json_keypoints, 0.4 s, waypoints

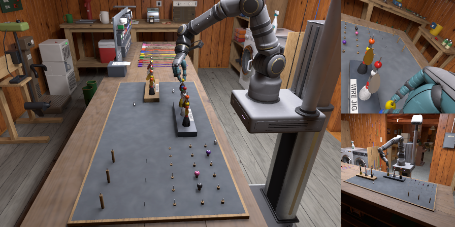R 426 -26 168, -22 21 -95, 70 71 0, 5, tips 13 26 105, 13 51 106, 5 36 59. Base. Camera 535 999 535, -5 -88 -46, -100 5 0
{"arm": {"points": [453.2, -52.0, 281.6, 417.6, -35.2, 167.6, 435.3, -17.2, 167.5], "thumb": [12.7, 25.8, 104.7], "index": [13.3, 51.0, 105.5], "middle": [5.2, 36.4, 59.5]}, "base": [0.0, 0.0, 0.000]}

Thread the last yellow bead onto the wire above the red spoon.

{"arm": {"points": [452.4, -52.0, 277.8, 415.2, -37.6, 163.5, 437.8, -14.9, 163.6], "thumb": [12.6, 20.5, 104.7], "index": [13.4, 56.6, 105.3], "middle": [5.1, 36.2, 60.0]}, "base": [0.1, -0.2, 0.000]}
